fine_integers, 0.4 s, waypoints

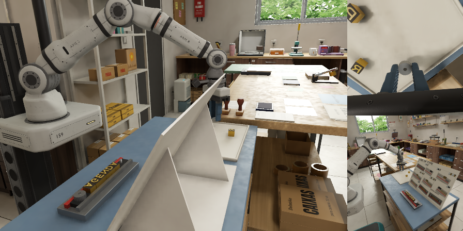R 664 292 51, 0 0 -100, -84 55 0, 24. Base. Camera 956 -589 364, -45 83 -31, 88 47 -3
66396,29186,5131,-14942,27574,31,2414,0,0,0

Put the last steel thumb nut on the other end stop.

61786,14329,8979,-19958,24258,35,43,-3,-1,1
